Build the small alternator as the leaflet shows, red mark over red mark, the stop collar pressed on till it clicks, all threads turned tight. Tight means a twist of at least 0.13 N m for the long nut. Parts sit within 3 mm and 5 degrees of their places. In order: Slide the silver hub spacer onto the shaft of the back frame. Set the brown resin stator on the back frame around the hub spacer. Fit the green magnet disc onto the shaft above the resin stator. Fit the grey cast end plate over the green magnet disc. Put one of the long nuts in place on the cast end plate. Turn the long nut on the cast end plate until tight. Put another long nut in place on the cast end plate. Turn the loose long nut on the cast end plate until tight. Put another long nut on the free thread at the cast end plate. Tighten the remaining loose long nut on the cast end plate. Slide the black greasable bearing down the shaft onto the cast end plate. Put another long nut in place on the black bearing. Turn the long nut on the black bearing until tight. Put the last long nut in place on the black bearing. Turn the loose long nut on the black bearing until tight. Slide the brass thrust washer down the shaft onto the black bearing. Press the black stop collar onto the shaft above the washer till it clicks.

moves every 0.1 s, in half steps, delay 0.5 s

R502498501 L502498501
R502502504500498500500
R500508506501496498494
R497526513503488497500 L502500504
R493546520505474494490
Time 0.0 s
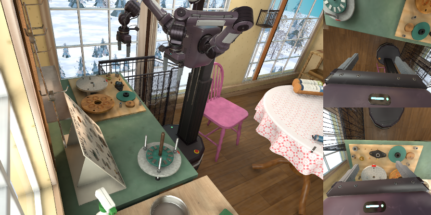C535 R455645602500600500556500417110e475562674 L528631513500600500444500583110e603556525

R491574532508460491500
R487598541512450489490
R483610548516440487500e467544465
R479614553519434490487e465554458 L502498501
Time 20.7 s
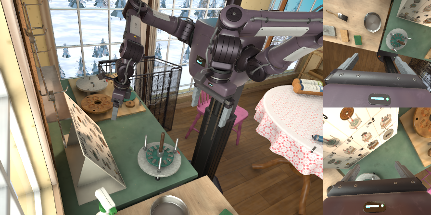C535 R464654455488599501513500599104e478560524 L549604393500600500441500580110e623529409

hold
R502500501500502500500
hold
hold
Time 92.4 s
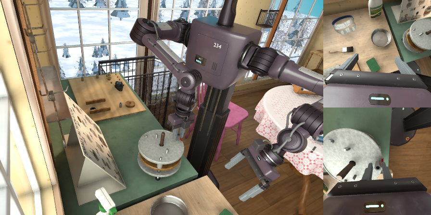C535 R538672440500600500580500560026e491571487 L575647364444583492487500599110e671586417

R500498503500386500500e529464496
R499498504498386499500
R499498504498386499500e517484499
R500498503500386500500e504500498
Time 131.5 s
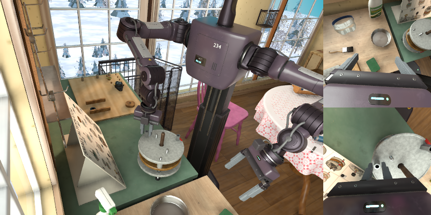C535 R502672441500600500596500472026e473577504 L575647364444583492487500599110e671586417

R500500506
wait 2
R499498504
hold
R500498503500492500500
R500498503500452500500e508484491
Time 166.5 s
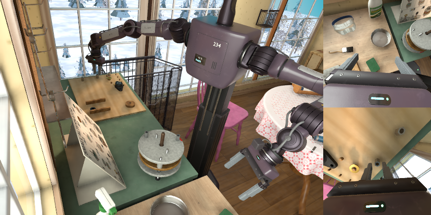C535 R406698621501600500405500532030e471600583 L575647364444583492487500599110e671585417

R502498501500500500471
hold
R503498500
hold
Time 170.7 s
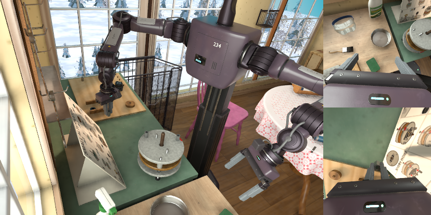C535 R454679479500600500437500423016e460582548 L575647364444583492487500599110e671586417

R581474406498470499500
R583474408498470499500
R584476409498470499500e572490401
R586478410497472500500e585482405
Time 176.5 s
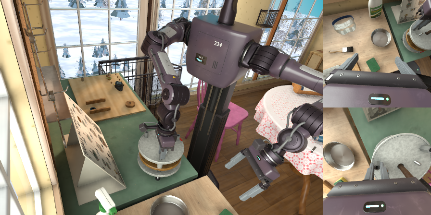C535 R520672410500600500487500599016e502581479 L575646364444583492487500599110e671584417

R499498504500614500500e507504498
R499498504500614500500e505504497
R499498504500614500500e508502496
R499498504500606500510
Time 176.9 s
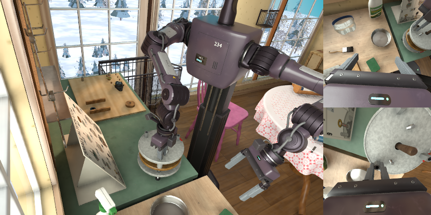C535 R520672409500600500568499573016e502581479 L575646364444583492487500599110e671585417

R499498504500568500500
hold
hold
hold
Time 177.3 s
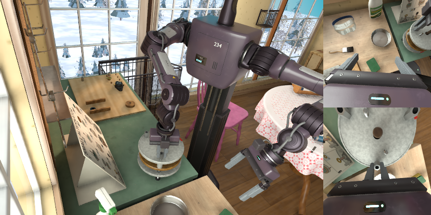C535 R519672409501600500600499496016e502581479 L575647364444583492487500599110e671585417

hold
hold
hold
R500498506500452500500
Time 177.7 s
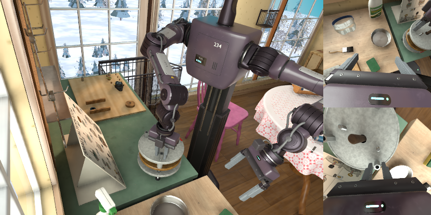C535 R519672409500600500590500456026e502583479 L575647364444583492487500599110e671586417

R500498506500404500500e514474493
R500498506500386500500
R500498506500386500500
R500500506500386500500
R499498504499386502500
R499498504500386500500e510488498
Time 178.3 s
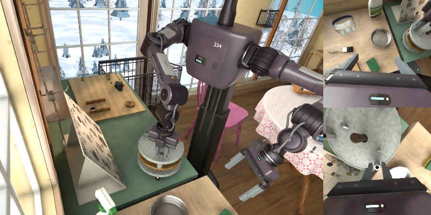C535 R519672409501600500595500470026e502582479 L575647364444583492487500599110e671586417

R500498506500386500500e507498498
R499498504500386500500e504502498
R499498504500386500500e505504497
R500500506500386500500e505504497
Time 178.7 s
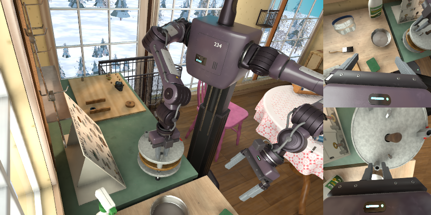C535 R519672410500600501585499553026e504576478 L575647364444583492487500599110e671586417

R499498504500386500500e505506497
R499498504500386500500e505506497
R499498504500386500500e505506497
R499498504498384499500e505508497
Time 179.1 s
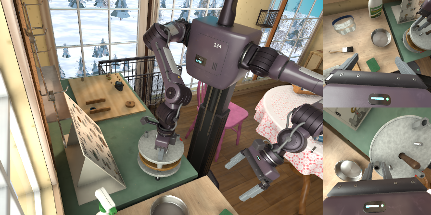C535 R519672410500600500514500599026e505573478 L575647364444583492487500599110e671586417

R500498503498386499500e505506497
R502498504500386500500e508500496
R500498506500384500500e508500496
R502498504500384500500e509506495
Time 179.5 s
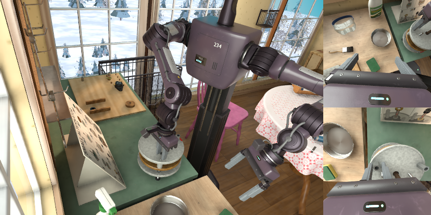C535 R519672410500600500433499574026e505573478 L575647364444583492487500599110e671586417

R499500504500386500500e509504495
R499500504500386500500e509506495
R499498504500386500500e505506497
R502498504500386500500
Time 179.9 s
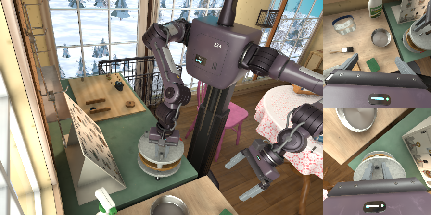C535 R519672410500600500400500497026e504573479 L575647364444583492487500599110e671586417

R500498503500394500474
R499498504500434500500
R500498506500476500500
hold
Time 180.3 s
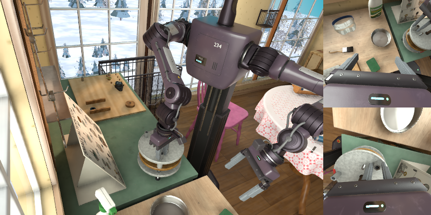C535 R519672410500600500438500421026e505573479 L575647364444583492487500599110e671586417

hold
hold
hold
hold
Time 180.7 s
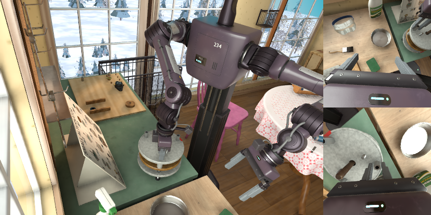C535 R519672410500600500505500400019e506570478 L575647364444583492487500599110e671586417

R500498506500548500500
R500498506498598499500
R500498506498614499500
R500498503498614499500
R500498503498616499500
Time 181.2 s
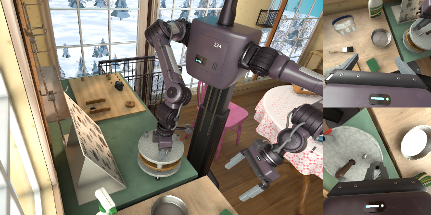C535 R519672410500600500507500400016e506570478 L575647364444583492487500599110e671586417

R500498503498614499500
R499498504500614500500
R497498503500614500500e504518495
R497498503497616500500e505504497
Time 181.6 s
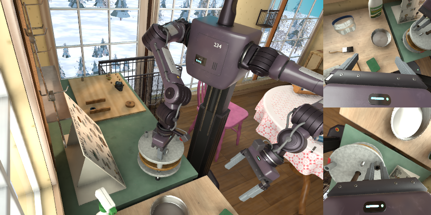C535 R519672410500600500443500418016e504574479 L575647363444583492487500599110e671586417

R497498503499614502500e508500496 Le495494496
R497498503500614500500e509498495
R497498503499614502500e505506497
R496498505499614502500e504502498
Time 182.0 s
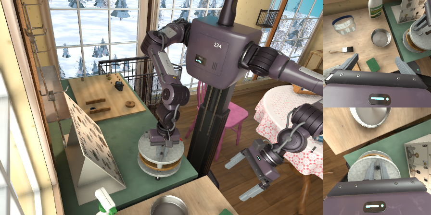C535 R519672410500600501400500492016e502581479 L575647364444583492487500599110e671586417

R496498505499614502500e508496496
R496498505500616503500e509500492
R496498505500616500500e508504496
R495498506500614500500e507502498
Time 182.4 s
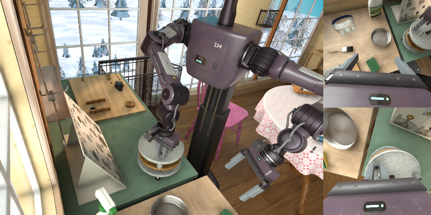C535 R520672410500600500429500571016e502581479 L575647364444583492487500599110e671586417

R496498507502614501500e508500494
R496498507502614501500e512500495
R496498507502614501500e511504493
R496498507502616501500e511508493
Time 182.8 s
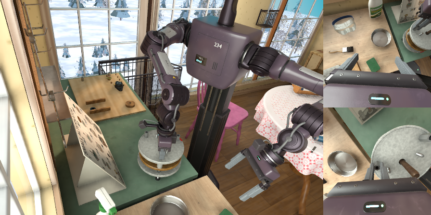C535 R520672410500600500509500600016e502581479 L575647364444583492487500599110e671586417

R498498509502616501500e511500493
R498498509502614501500e511502493
R499498507500606500510e508504494
R499498507500566500500 Le495494496
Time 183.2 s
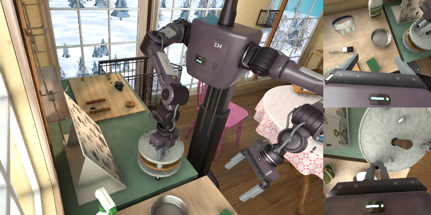C535 R520673410500600500582500557016e501581479 L575647363444583492487500599110e671586417

hold
R499498507501502498500
hold
hold
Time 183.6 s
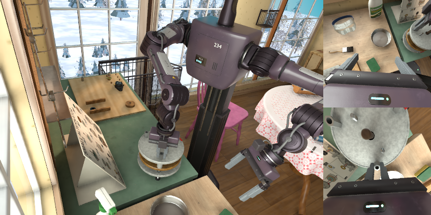C535 R519673409500600500597500474016e501581479 L575647363444583492487500599110e671586417

hold
hold
hold
hold
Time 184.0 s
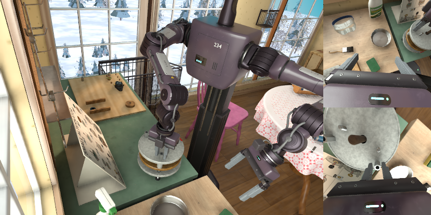C535 R519672410500600500590500456026e501582479 L575647364444583492487500599110e671586417

hold
R502498504
hold
hold
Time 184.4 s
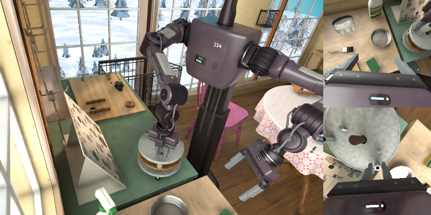C535 R519673410501600500590499456026e501582479 L575647364444583492487500599110e671586417

hold
R500498506499452502500e514484493
R499498504499404502500 Le495494496
R499498504500388500500e515472494
R499500504500386500500
R499494502499386502500
R500498506500384500500
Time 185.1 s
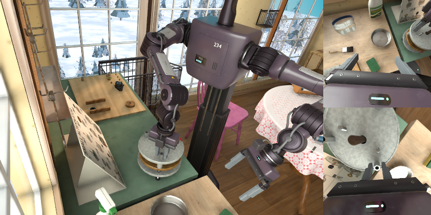C535 R520673410501600500592500461026e502582479 L575647364444583492487500599110e671586417

R499498504500384500500e508496496
R499498504498386499500e501506498
R499500504500388500500e501508498
R499498504499386502500e505506497
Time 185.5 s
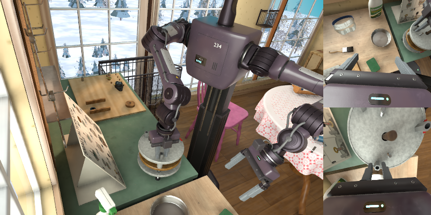C535 R519673410500600500590500543026e503576479 L575647364444583492487500599110e671586417

R502498504500384500500e509504495
R502498504500384500500e509504495
R500498503500386500500e508500496
R499498504500386500500e505506497
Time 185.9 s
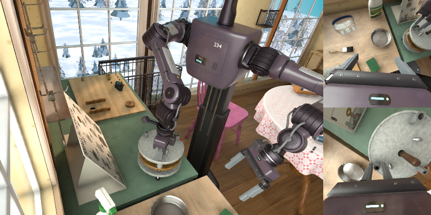C535 R519673410501600500525500597026e504573479 L575647364444583492487500599110e671586417

R499498504500386500500e505506497
R499500504500386500500e505506497
R499498504500386500500e509506495
R500498506500386500500e509506495
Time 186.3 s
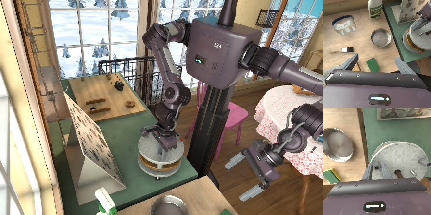C535 R520673410500600500441500581026e504573479 L575647364444583492487500599110e671586417

R500498506500386500500e505506497
R499498504500384500500e505506497
R499498504500384500500e509506495
R500500503500386500500e509506495
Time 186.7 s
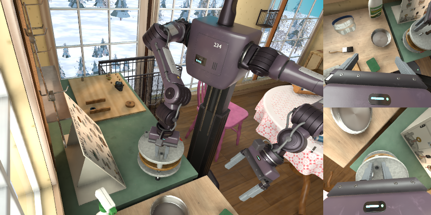C535 R519673410500600500400500507026e504574478 L575647364444583492487500599110e671586417

R500500503501386498500
R499498504501394498474
R502496504500434500500
R500498506500476500500
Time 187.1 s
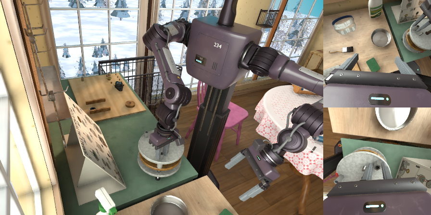C535 R519672410500600501430500428026e504574478 L575647364444583492487500599110e671586417

hold
hold
hold
hold
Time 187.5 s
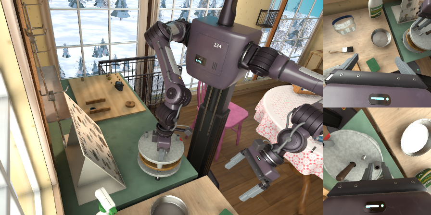C535 R519673410500600501503501400026e506571478 L575647364444583492487500599110e671586417

hold
hold
hold
R500498506500550500500
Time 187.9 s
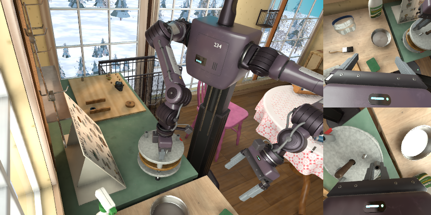C535 R519673410500600501508501400017e507570478 L575647364444583492487500599110e671586417

R500498506500598500500
R500498506500612500500
R499498504500614500500
R499498504500614500500
R499498504499614502500
R499498504499616502500
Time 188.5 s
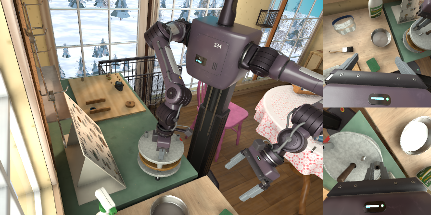C535 R519673410500600501482501402016e506571478 L575647363444583492487500599110e671586417

R499498504500614500500e505510497
R497498503500614500500
R497498503500614500500e508502496
R497498503500616500500e507496495
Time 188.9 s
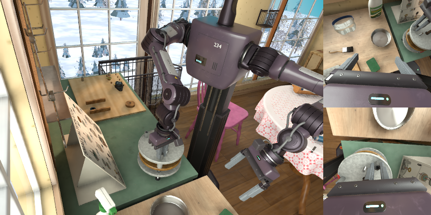C535 R519673410500600501413501450016e503578479 L575647364444583492487500599110e671586417

R496498505500614500500e507496498
R496498505500614500500
R496498505500614500500e505506497
R496498505500616500500e508498496
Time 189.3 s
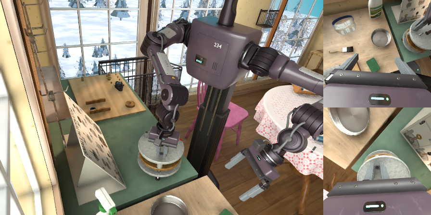C535 R520673410501600500406501535016e502582479 L575647364444583492487500599110e671586417

R496498505500614500500e508500496
R496498507502614501500e508502494
R496498507502616501500e511502493
R496498507500614500500e508498496
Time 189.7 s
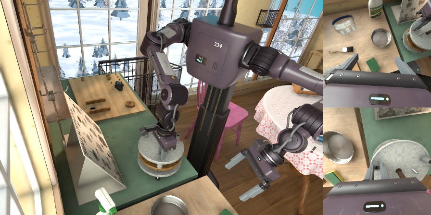C535 R520673410501600500466501594016e501582479 L575647364444583493487500599110e671585417

R496498507500614500500e508502494
R496498507502614501500e512504492
R498498509500614500500e514502493 Le497502495
R498498509500614500500e509500495
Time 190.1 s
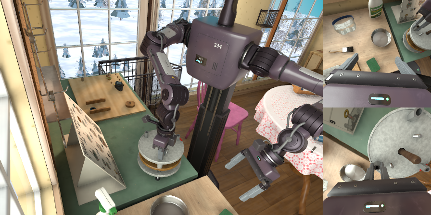C535 R520673410500600499550500586016e501582479 L575647363444583492487500599110e671586417

R498498509500608500510e512504495 Le497490495
R499498507500566500500
R499498507502522501500
hold
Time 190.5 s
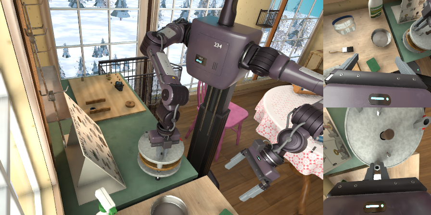C535 R520673409500600499599500517016e501582479 L575647364444583492487500599110e671586417

R499498507500500500500
hold
R502500504
hold
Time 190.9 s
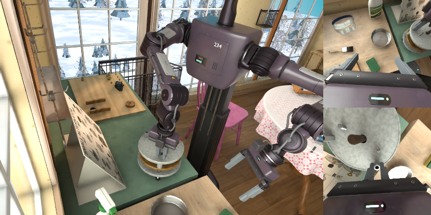C535 R519673409499600500590500456016e501582479 L575647363444583492487500599110e671586417

hold
hold
hold
R500498506500452500500
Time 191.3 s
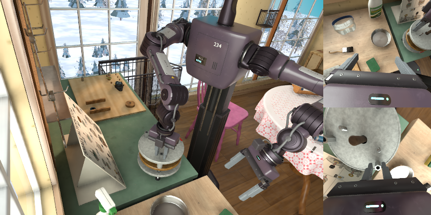C535 R519673410499600500590500456026e501582479 L575647364444583492487500599110e671586417

R500498506500402500500
R500498503500386500500
R500498503500386500500e522472492
R500496503500386500500
R499496504500386500500
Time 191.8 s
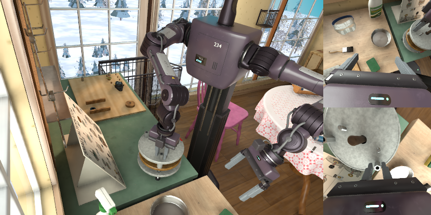C535 R519673410499600500590501456026e502582479 L575647364444583492487500599110e671586417

R499498504500386500500e512496495
R499498504500386500500e509504495
R499498504500386500500e509508495
R499498504500384500500e505508497
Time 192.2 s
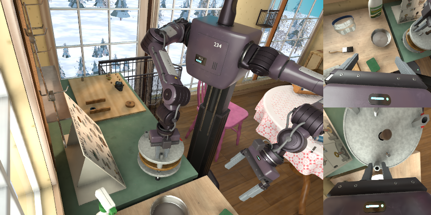C535 R519673410500600500594500534026e503577479 L575647364444583492487500599110e671586417

R500498506500386500500e505506497
R500498506500386500500e508500496
R499498504500386500500e508500496
R500498503500386500500e505506497
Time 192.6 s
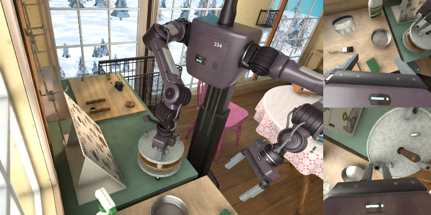C535 R519673410500600500535500594026e504574478 L575647364444583492487500599110e671586417

R500498503500384500500e505506497
R499500504500386500500e505504497
R499498504500386500500e505504497
R499498504500386500500e504500498
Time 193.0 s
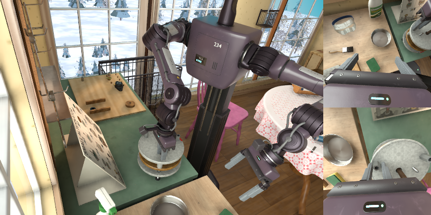C535 R519673410500600500451500587026e504574479 L575647364444583492487500599110e671586417

R500500506500386500500e508500496
R502498504500384500500e508500496
R500498503500384500500e505504497
R499498504500386500500e505506497
